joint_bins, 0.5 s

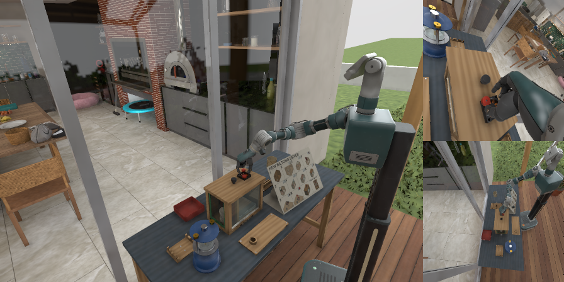R joints 60 16 -70 92 36 -74 44, 577 100 1052, -1 0 -100, 91 42 -1, 20, tips 15 22 124, 15 72 126, 6 43 76, -10 40 66, -21 39 59. Torso joints 858. Base. Camera 178 1203 1803, 43 -79 -43, -89 -46 -5

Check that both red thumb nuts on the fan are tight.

128 128 128 128 128 128 128 255 128 105 127 135 151 126 129 175 164 128 128 128 128 128 128 128 128 128 128
